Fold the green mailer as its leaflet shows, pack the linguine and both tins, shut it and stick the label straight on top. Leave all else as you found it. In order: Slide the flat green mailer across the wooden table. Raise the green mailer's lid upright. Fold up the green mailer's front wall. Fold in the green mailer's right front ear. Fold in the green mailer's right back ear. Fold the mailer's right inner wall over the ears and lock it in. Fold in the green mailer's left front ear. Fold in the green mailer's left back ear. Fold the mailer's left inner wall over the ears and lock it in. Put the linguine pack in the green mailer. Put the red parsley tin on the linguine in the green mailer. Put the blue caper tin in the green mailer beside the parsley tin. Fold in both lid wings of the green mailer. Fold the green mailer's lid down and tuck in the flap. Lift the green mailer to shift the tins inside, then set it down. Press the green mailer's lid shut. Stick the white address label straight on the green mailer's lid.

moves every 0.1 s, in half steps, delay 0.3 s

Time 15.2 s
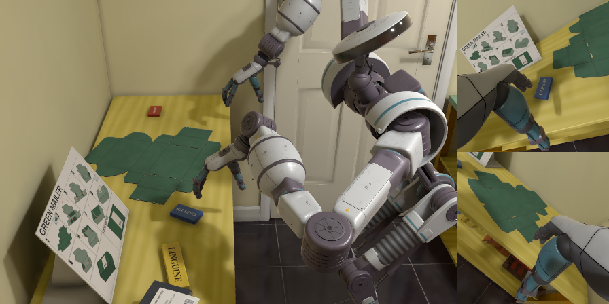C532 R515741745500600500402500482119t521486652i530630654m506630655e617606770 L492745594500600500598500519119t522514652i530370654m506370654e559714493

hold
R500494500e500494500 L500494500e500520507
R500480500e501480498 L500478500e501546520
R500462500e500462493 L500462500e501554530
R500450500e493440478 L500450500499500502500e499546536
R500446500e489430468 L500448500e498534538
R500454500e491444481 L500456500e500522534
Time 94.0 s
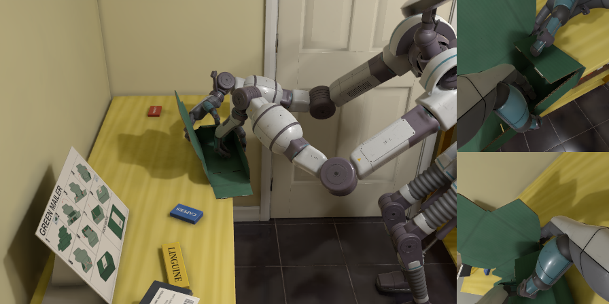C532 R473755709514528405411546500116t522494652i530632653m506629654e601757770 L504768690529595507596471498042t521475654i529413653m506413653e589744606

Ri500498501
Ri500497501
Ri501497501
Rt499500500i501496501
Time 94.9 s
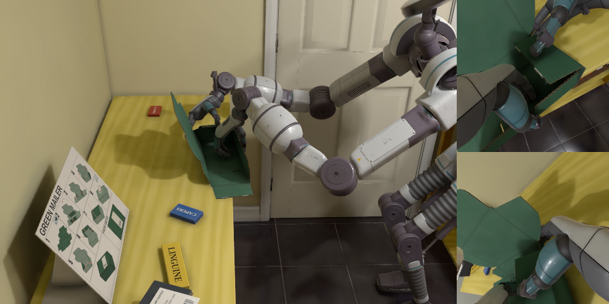C532 R474755709514528405411546500114t522494652i530629654m506629654e601757770 L504768690529595507596471498042t521475654i529413653m506413653e589744606

Ri499497500
hold
Rt499499500i500495502
Ri500494502
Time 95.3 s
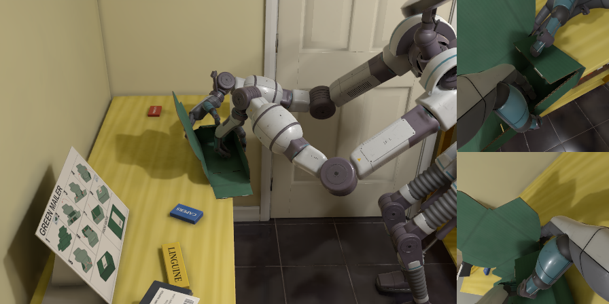C532 R474755709514528405411546500112t522494652i530625654m506629654e601757770 L504768690529595507596471498042t521475654i529413653m506413653e589744606

Ri500492502
Ri500497500
Ri500498500
Ri500501500
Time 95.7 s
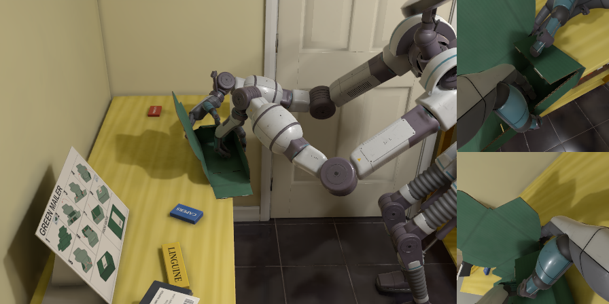C532 R473755709514528405411546500110t522494652i529621656m506629654e601757770 L504768690529595507596471498042t521475654i529413653m506413653e589744606

Rt499500500
Ri500499500
hold
hold
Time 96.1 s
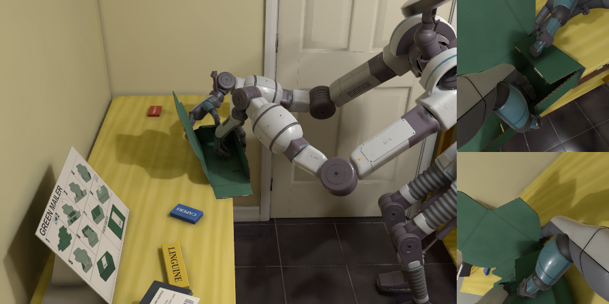C532 R473755709514528405411546500110t522494652i529619656m506629654e601757770 L504768690529595507596471498042t521475654i529413653m506413653e589744606

hold
Ri501499501
Ri501498501
hold
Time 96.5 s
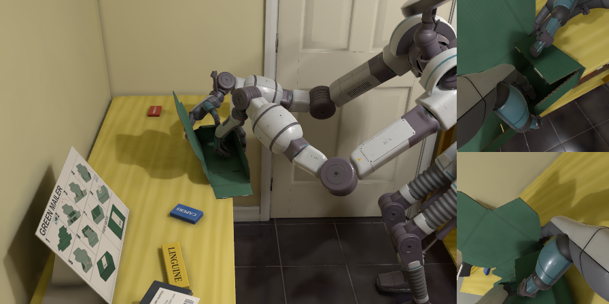C532 R474755709514528405411546500108t522494653i529618656m506629654e601757770 L504768690529595507596471498042t521475654i529413653m506413653e589744606

Ri500496501
Ri500498500
hold
Ri500501500
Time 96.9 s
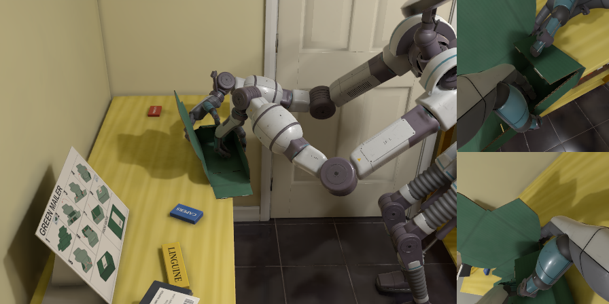C532 R473755709514528405411546500108t522494653i530616657m506629654e601758770 L504768690529595507596471498042t521475654i529413653m506413653e589744606

Ri500500501
hold
Ri500501499
Ri500503499
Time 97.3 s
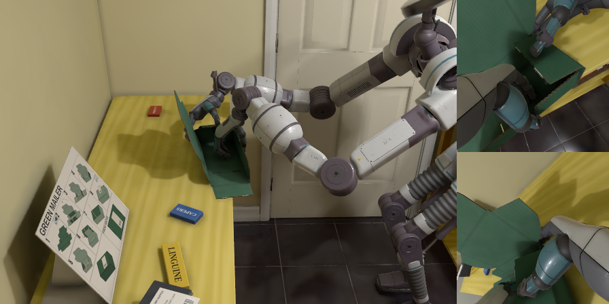C532 R473755709514528405411546501108t522494653i530617657m506629654e601758770 L504768690529595507596471498042t521475654i529413653m506413653e589744606

Ri500506498
hold
hold
hold
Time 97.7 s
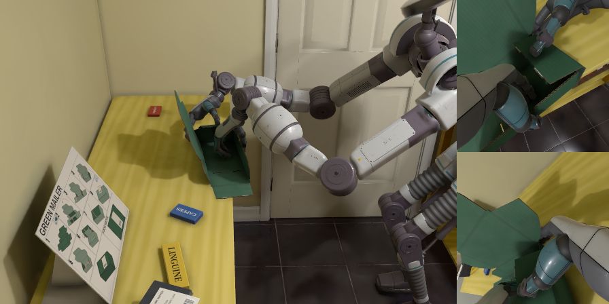C532 R473755709514528405411546500110t522494653i530620656m506629654e601758770 L504768690529595507596471498042t521475654i529413653m506413653e589744606

Rt500499500
Ri500499500
Ri500498500
Ri500497501
Ri500497501
Ri500497501
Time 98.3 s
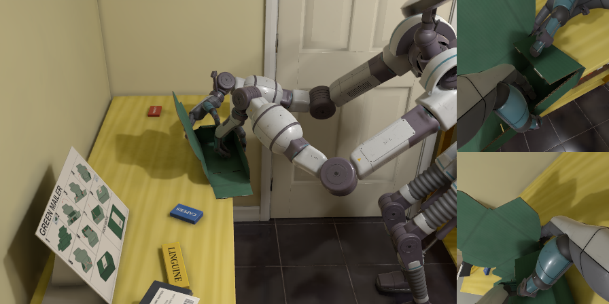C532 R474755709514528405411546500110t522494653i530621655m506629654e601757770 L504768690529595507596471498042t521475654i529413653m506413653e589744606

Ri500496501
hold
hold
hold
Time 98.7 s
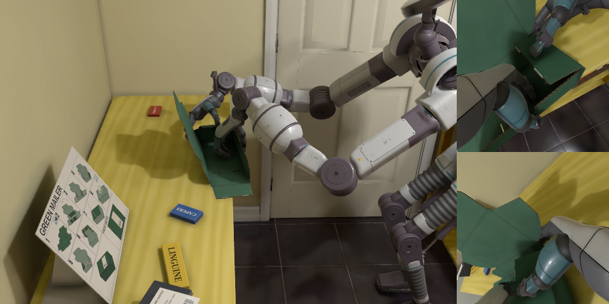C532 R473755709514528405411546500109t522494653i529619656m506629654e601757770 L504768690529595507596471498042t521475654i529413653m506413653e589744606

Rt499500500
Ri500500499
Ri500501500
hold
hold
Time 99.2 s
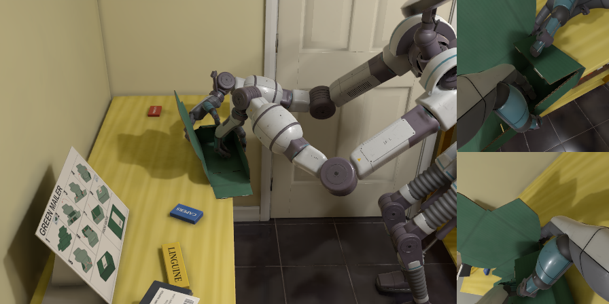C532 R473755709514528405411546500108t522494653i529617657m506629654e601757770 L504768690529595507596471498042t521475654i529413653m506413653e589744606

Ri500498500
Ri500499500
hold
Ri500499501
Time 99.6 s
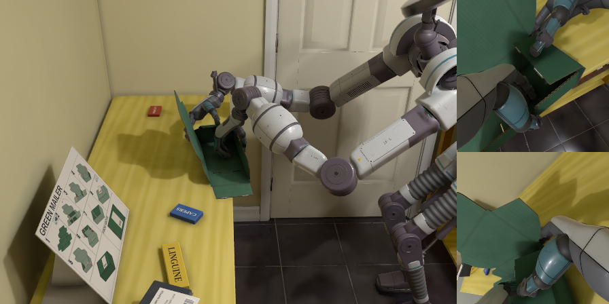C532 R473755709514528405411546500109t522494653i529619656m506629654e601757770 L504768690529595507596471498042t521475654i529413653m506413653e589744606

hold
Ri501500500
Ri501502499
Ri501504498
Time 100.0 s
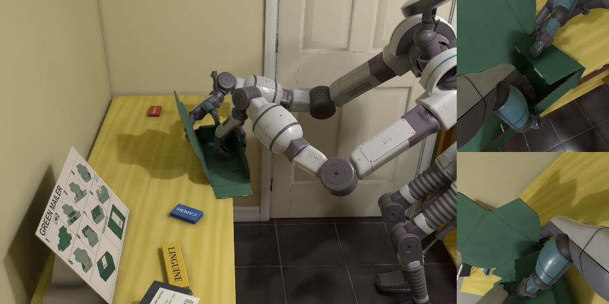C532 R473755709514528405411546500109t522494653i529619657m506629654e601757770 L504768690529595507596471498042t521475654i529413653m506413653e589744606

Ri501508497
Ri501511497
Ri501512496
Ri500512496
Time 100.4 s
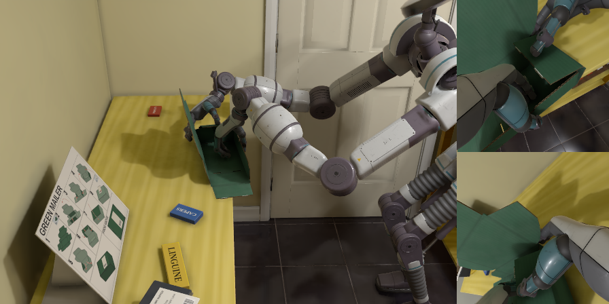C532 R473755710514528405411546501108t522494653i530616657m506629654e601758770 L504768690529595507596471498042t521475654i529413653m506413653e589745606

Ri500510496
Ri500509497
Ri501508497
Ri501507497
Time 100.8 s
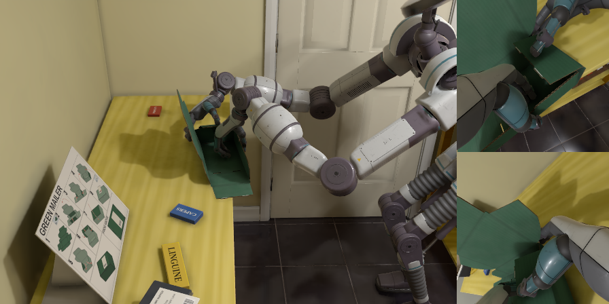C532 R473755709514528405411546500112t522494653i530625655m506629654e601758770 L504768690529595507596471498042t521475654i529413653m506413653e589745606

hold
Ri500504498
hold
Rt500501500
R506502499500498500500i500504498
R515502496500496500500i501503499
R522502496t499498500
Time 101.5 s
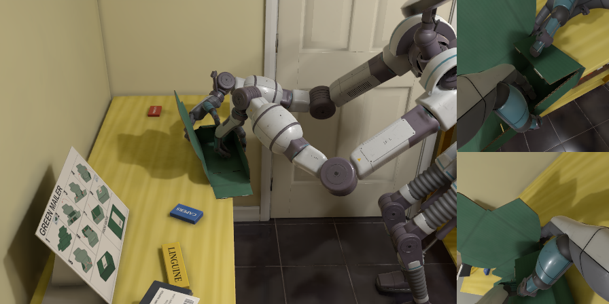C532 R473755709514528405411546500114t522494653i530629654m506629654e601757770 L504768690529595507596471498042t521475654i529413653m506413653e589744606

R523502494500496500500
R524502497
R523504499t499500500i500501500
R522508496501502508500t499499499
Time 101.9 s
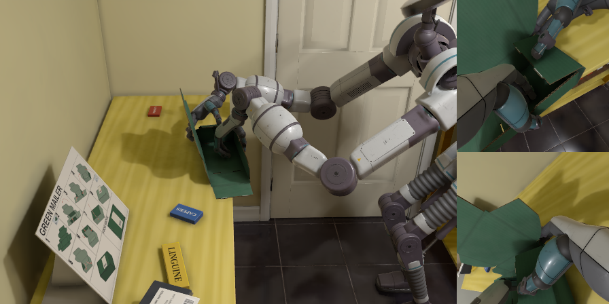C532 R478754709516528405411546499114t522495653i530630653m506629654e603759772 L504768690529595507596471498042t521475654i529413653m506413653e589744606

R519512491503508520500i499499500
R515518493503510527500t499499500m500499500
R509520494502508528500i499497501
R499518494499504522500
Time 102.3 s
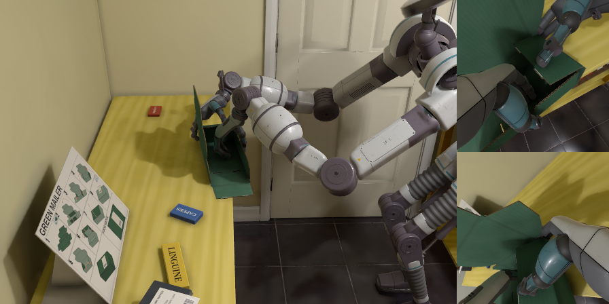C532 R482755709513530405409542500114t523495653i530632653m506629654e609764773 L504768690529595507596471498042t521475654i529413653m506413653e589745606

R486512492i500496501
R484508491
R490504493t498500499i500497501
Ri500497501
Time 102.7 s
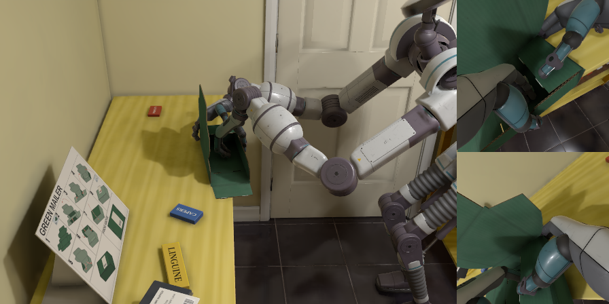C532 R482757709503532405404526506114t523495653i530631653m506628654e615769772 L504768690529595507596471498042t521475654i529413653m506413653e589745606

Rt498502500
Ri500498500
Ri500498500
Ri500496501
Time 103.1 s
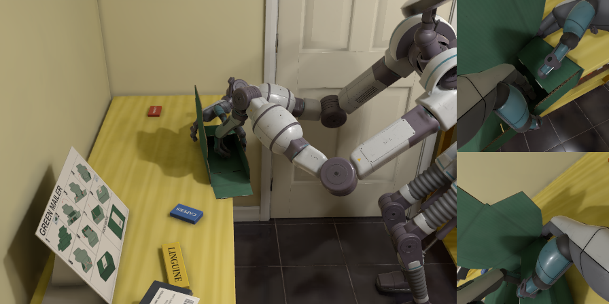C532 R481758708503531405404526505116t522492652i530627654m506628654e614769771 L504768690529595507596471498042t521475654i529413653m506413653e589745606

Ri500493502
Ri500492502
Ri500492502
Ri500493502
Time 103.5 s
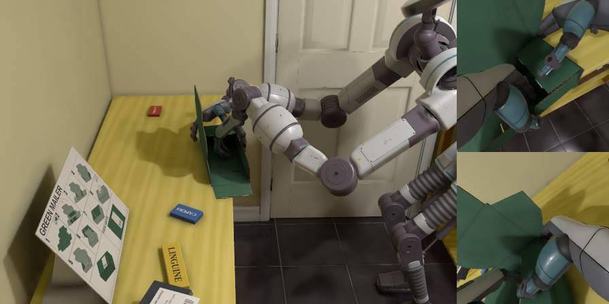C532 R481758708503531405404526505115t522492652i529625654m506628654e614769771 L504768690529595507596471498042t521475654i529413653m506413653e589745606

hold
hold
Ri501499500
hold
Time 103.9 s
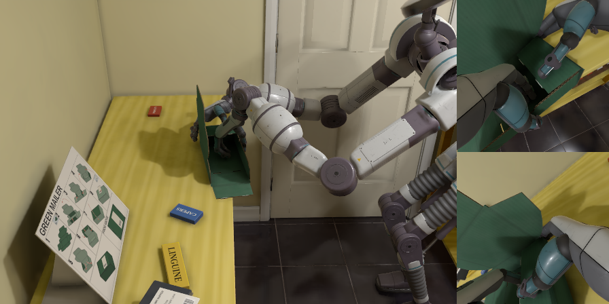C532 R481758708503531405404526506112t522491652i529618657m506628654e614769771 L504768690529595507596471498042t521475654i529413653m506413653e589745606

Ri501500500
Ri500498501
Rt499503501
Ri500499500
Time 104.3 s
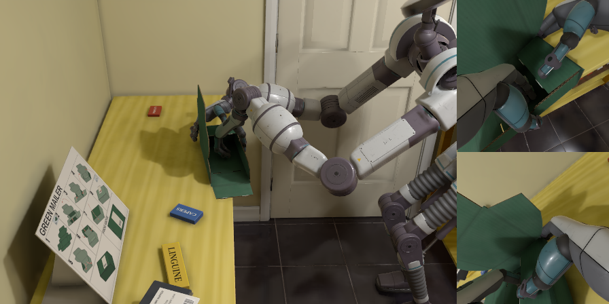C532 R481758708503531405404526506112t522491652i530618656m506628654e614769771 L504768690529595507596471498042t521475654i529413653m506413653e589745606

hold
Ri500500499
hold
hold
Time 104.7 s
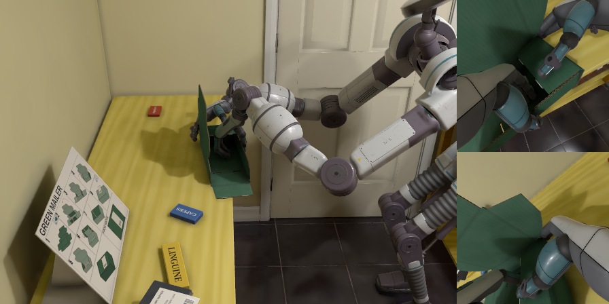C532 R481758708503531405404526505112t522491652i530619656m506628654e614769771 L504768690529595507596471498042t521475654i529413653m506413653e589745606

hold
Ri500498501
Ri500497501
Ri500496501
